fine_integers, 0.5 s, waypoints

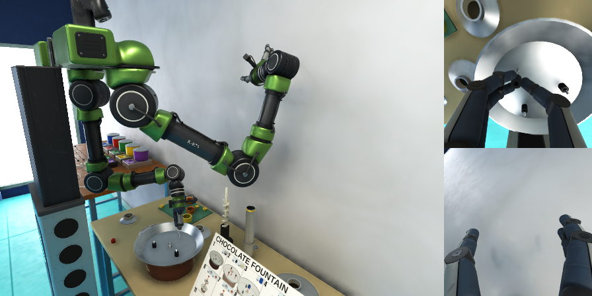R 566 -244 860, 62 73 29, 33 -58 75, 126, tips 0 -75 146, 12 74 147, -12 74 147. L 310 -63 164, 4 6 -100, -39 -92 -7, 6, tips 0 12 145, 12 -11 146, -12 -11 146. Base. Camera -207 -907 810, 65 71 -28, 74 -67 2
56630,-24425,85985,11787,14283,25066,12610,0,-7485,14559,1152,7367,14673,-1152,7366,14673,31002,-6316,16392,-30110,6062,-439,605,0,1199,14548,1151,-1110,14629,-1152,-1120,14613,0,0,0

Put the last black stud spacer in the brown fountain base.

56609,-24470,85984,11785,14286,25061,12610,0,-7483,14560,1151,7360,14675,-1152,7360,14675,30902,-6182,14955,-30119,6065,-445,0,0,309,14155,1152,-348,14339,-1151,-453,14340,13,-1,-2
